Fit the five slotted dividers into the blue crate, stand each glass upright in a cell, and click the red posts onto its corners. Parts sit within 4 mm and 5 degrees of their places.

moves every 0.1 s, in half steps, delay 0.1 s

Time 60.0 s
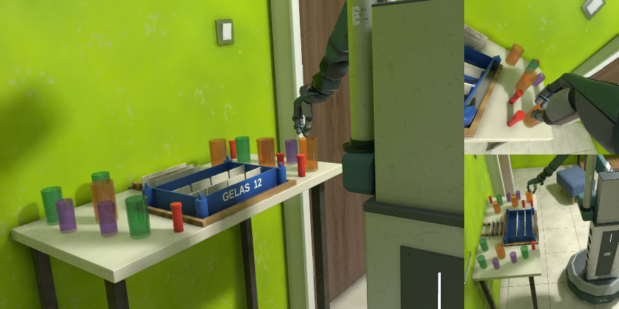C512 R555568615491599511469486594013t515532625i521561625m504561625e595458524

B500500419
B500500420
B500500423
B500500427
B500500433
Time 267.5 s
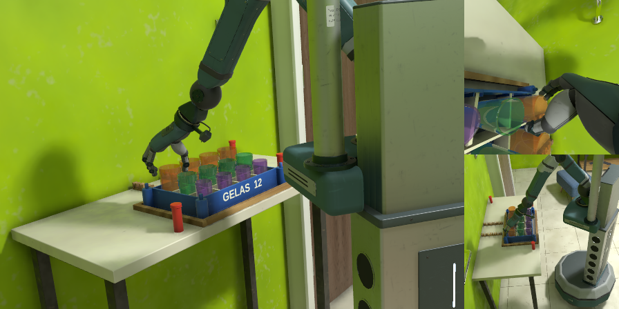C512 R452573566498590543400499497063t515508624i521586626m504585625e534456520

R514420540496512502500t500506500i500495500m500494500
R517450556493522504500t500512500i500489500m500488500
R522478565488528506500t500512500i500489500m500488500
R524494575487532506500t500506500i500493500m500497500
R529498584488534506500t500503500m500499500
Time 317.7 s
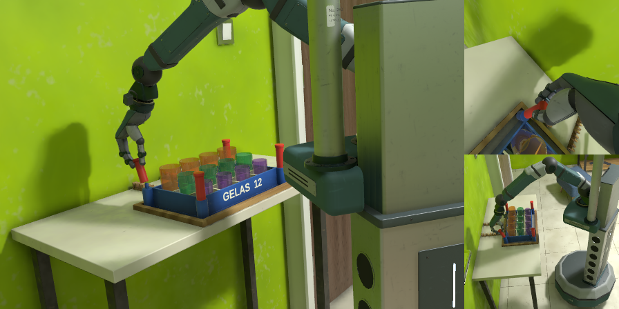C512 R432571568522596480420529553014t513534624i522561625m504565626e516473529

R505504497
R505502497
R504502498
R504502498501500502500
R509502495507502514500
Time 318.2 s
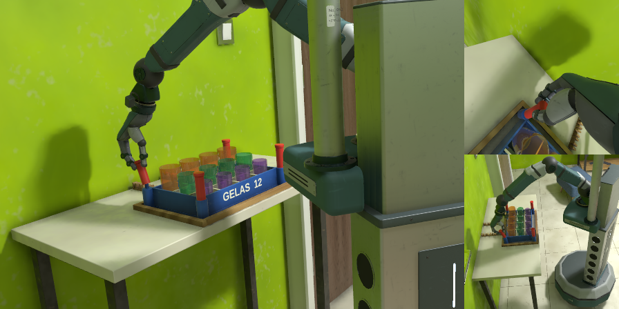C512 R433572567521596481420528553014t513534624i522561625m504565626e517472529

R516502492514502527500
R520500490516502532500
R518504491515502530500
R512508494511500521500
R507508496506500512500
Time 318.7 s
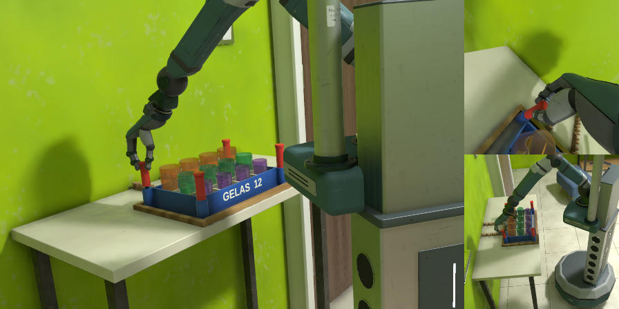C512 R437574565497600492417501556014t513534624i522561625m504565626e524464525

R504504498
R502502499
hold
hold
R500506500t500515495i499494498m500494498
R500510500t502527488i499486495m500490496
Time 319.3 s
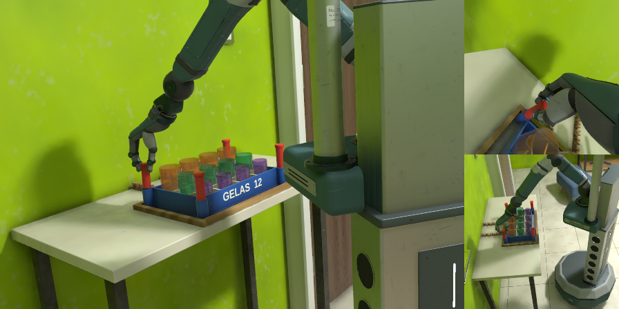C512 R437574565494600493417499556014t513534624i522561624m504565626e524464525

R500516500t505538479i498478490m501485494
R500526500t506541475i498475488m501483493
R500536500t508543472i499472485m502481491
R503546501t511544471i501470484m502479490
R501546502t511542472
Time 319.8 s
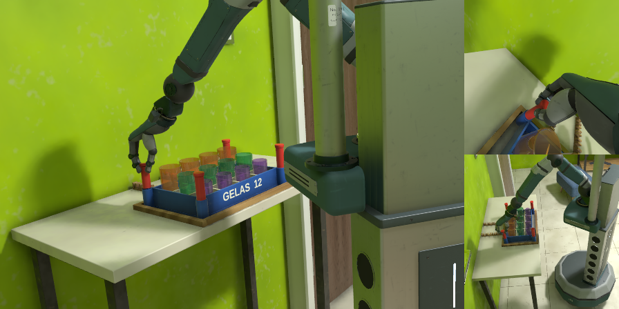C512 R437576565493600494417497556006t511540621i522554622m502568626e523465526

R499536503t510539474i498482489
R499516503i499485491m504477491
R502498504
R500488504t508540473i499484491m504476491
R499482503
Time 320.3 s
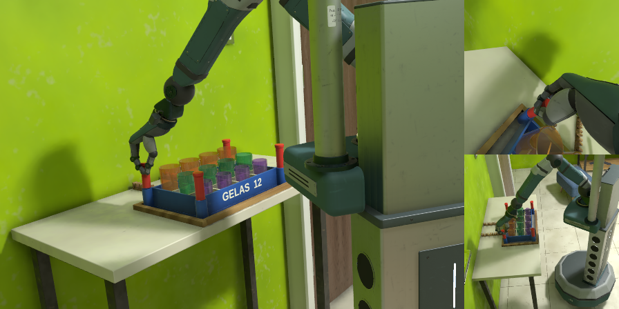C512 R437576565495600494417499555001t515541621i521547619m501567626e523465526

R499482503t508541472i499482489m504475489
hold
Rt509538475i499482489m506472487
Rt508533482i499486493m505474489
R500500496t507528486i499490496m503475490
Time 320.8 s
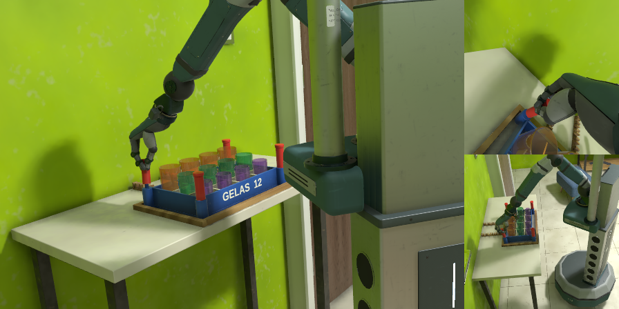C512 R437574566494600494417499556000t512543621i520546619m504570628e524464526

R500498496t510533481i499489494m499471487
Rt511538476i498486491m499469486
Rt508532482i498490493m503474488
R501494502t507527487i499492496m506477491
R500482500t508520492i499497499m499477491
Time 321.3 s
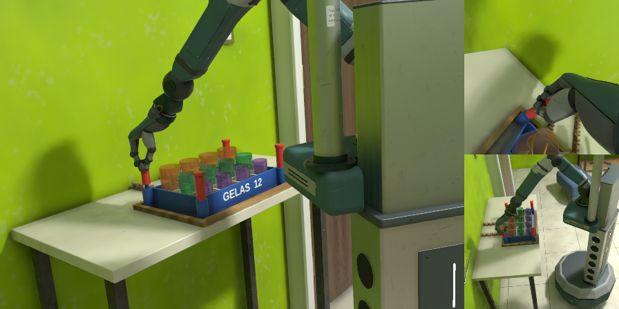C512 R437574565494600493417499556000t512543621i521545620m506571629e525464525

R499474498t507513495i499502501m499479492
R500472500t505507498i497504502m501482494
R501478502499500498500t505504499i499505502m501485495
R500488500
Rt505506498
